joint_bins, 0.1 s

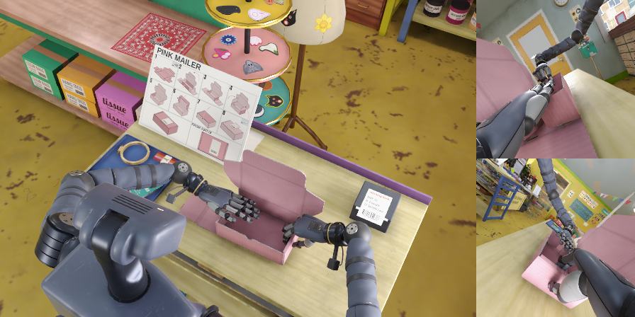R joints 52 39 -57 77 116 -71 -78, 529 -121 904, -4 34 -94, -11 93 35, 7, tips 16 39 123, 23 60 124, 7 60 124, -10 43 57, -22 42 51. L joints 46 43 -67 81 134 -50 -80, 498 82 863, -8 -54 -84, -17 84 -52, 28, tips 51 -105 74, 27 -143 97, 4 -153 102, -18 -145 98, -40 -125 83. Torso joints 721. Base. Camera -199 -405 2190, 54 35 -76, 56 -83 1

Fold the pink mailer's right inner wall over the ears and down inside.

128 128 128 128 128 128 128 0 128 128 128 128 128 128 128 128 128 128 128 128 128 128 128 128 128 128 128 128 128 128 76 128 128 128 128 128 128 128 128 128 128 128 128 128 128 128 128 128 128 128
